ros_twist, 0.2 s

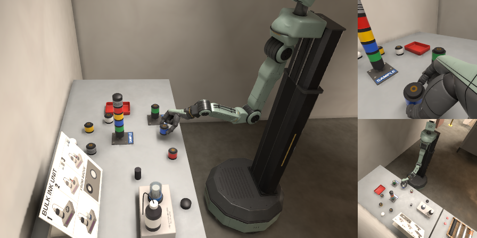R 651 55 70, 56 28 -78, 45 -89 0, 26, tips 19 24 148, 20 85 150, 8 52 78, -13 50 70. Base. Camera 833 1276 1106, -16 -77 -61, -99 14 8

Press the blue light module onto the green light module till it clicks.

twist: {linear: {x: -0.119, y: -0.141, z: 0.085}, angular: {x: 0.01, y: -0.01, z: -0.49}}
gripper: {position: 0.011}
thumb: {thumb_x: 0.000, thumb_y: 0.000, thumb_z: 0.000}
index: {index_x: 0.000, index_y: 0.000, index_z: 0.000}
middle: {middle_x: 0.000, middle_y: 0.006, middle_z: -0.005}
ring: {ring_x: 0.000, ring_y: 0.004, ring_z: -0.007}
cmd_vel: {linear: {x: 0.000, y: 0.000}, angular: {z: 0.00}}
